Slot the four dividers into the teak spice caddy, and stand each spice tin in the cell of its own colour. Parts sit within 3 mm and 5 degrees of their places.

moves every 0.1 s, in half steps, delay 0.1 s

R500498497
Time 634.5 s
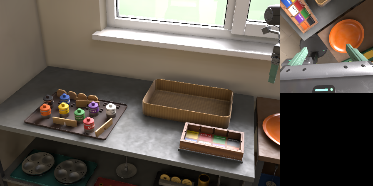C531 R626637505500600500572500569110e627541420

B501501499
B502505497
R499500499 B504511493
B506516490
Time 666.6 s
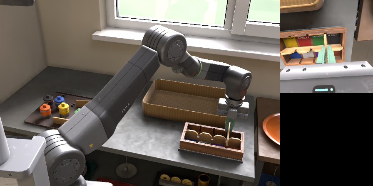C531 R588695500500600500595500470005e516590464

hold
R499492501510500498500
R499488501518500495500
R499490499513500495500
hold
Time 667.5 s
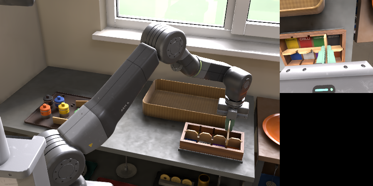C531 R588694501502600508595500470005e515586462

R499512499487500502500
hold
hold
hold
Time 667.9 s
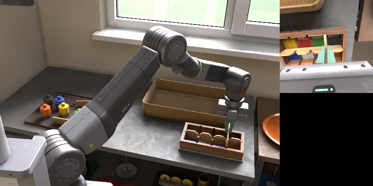C531 R588697500500600500595500470005e516590465

R498502496
R497506494
R498510496
R499510499
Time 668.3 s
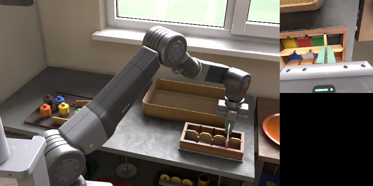C531 R588697500500600500595500470005e516590465

hold
hold
hold
hold
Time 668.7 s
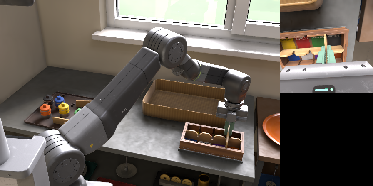C531 R588699500500600500595500470005e516591465

hold
hold
R499506499
R499516499
R499522499
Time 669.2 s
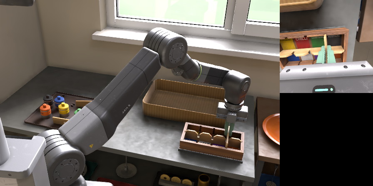C531 R588701500500600500595500470005e517592465

R499522499
R496520499
R497516497
R499506499
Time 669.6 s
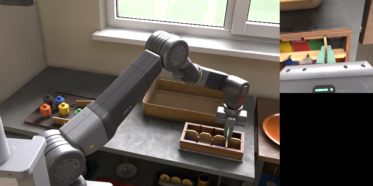C531 R588705500500600500595500470005e518595466

hold
hold
R499500499500500500519
hold
hold
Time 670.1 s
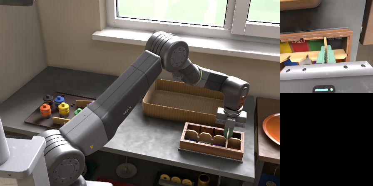C531 R588706500500600501595500470015e518595466

hold
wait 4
R497478497
R494456500500502500500
R483436506500506500500
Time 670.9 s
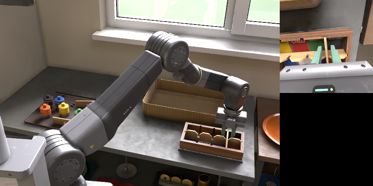C531 R588703500500600500595500470024e517593465

R465430514500510500500
R438442527500514500500
R415464537500518500500
R406480543500520500500
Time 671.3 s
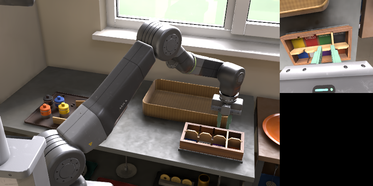C531 R578691505500600500592500461024e507581466

R403490543500520500500
R403496543500522500500
R402496542501522501500
R402496542501522501500
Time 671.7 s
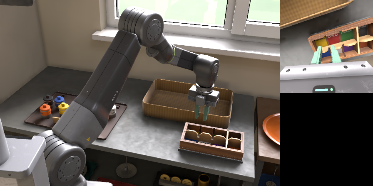C531 R559689514501600500586499448024e498576469

R403498543500524500500
R403500543499524501500
R403498543501524501500
R403496543501524501500
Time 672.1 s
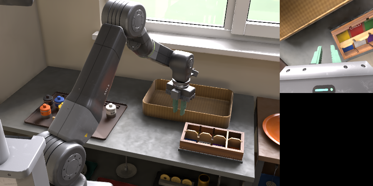C531 R538689524500600500575500434024e486572474

R402498542500526500500
R402500545500526500500
R402498545501524501500
R403496543501526501500
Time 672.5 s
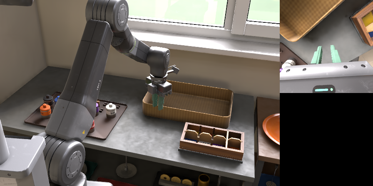C531 R517689534501600500561500421024e474570478

R405498542500526500500
R403500543500524500500
R403498543500524500500
R403498543501526501500
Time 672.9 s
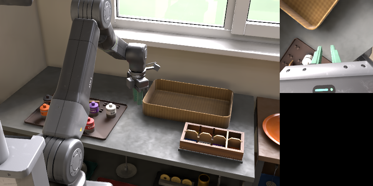C531 R495689544501600500544500410024e462570482

R403498543501526501500
R403498543499524501500
R405498545499522501500
R406500543501522501500
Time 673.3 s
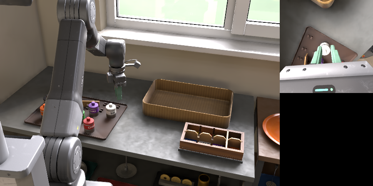C531 R471689556500600499524499403024e448573487

R405500542501522501500
R405500542501520501500
R406502543500520500500
R409506540500520500500
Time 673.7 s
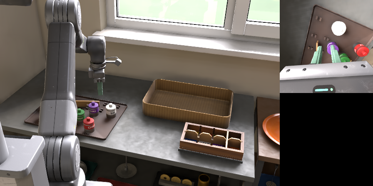C531 R453689565500600500510500400024e439576490

R417510537501516501500
R441516527501512501500
R465520514
R486514506500502500500
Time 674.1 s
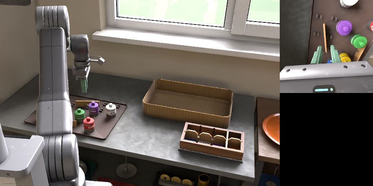C531 R435692573500600500497500400024e430583495

hold
hold
R500496497501500501500
R500498497
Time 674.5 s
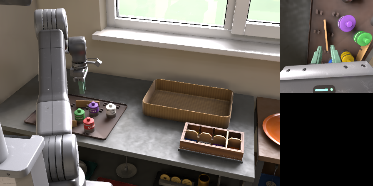C531 R433694574500600500496500400024e429585496

hold
hold
hold
R504498498
R506498497
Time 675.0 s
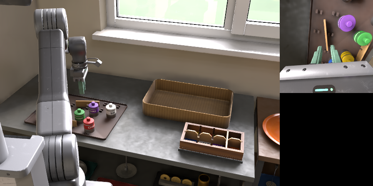C531 R433694574500600500496500400024e429585496

hold
hold
hold
R500516497
R500534497
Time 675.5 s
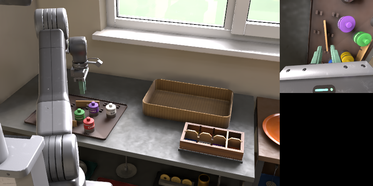C531 R434695574500600500496500400024e429585496

R500552500
R500560500
R501554499
R500538497
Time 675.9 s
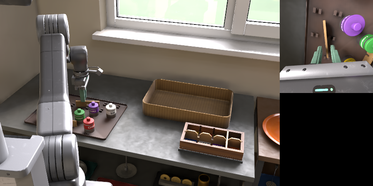C531 R434706574500600500496500400024e429591499

R500518497
hold
R501498499
R501498499500500500476
R501498499
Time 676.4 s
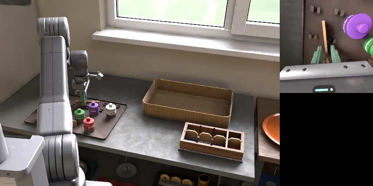C531 R433710574500600500496500400024e428594501

hold
hold
hold
hold
hold
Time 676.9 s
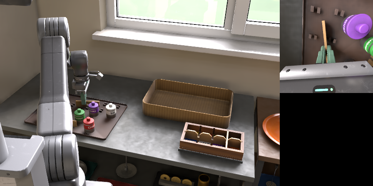C531 R434710574500600500496500400005e428594501

hold
R501480499
R501458499
R500432497
R504416496
R522414485500494500500
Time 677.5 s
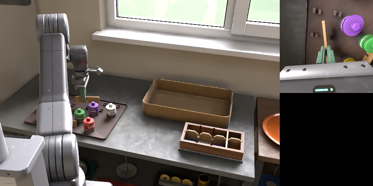C531 R434702574500600500496500400005e429589498

R545424474500488500500
R568448460500484500500
R585472451500480500500
R594488448500480500500
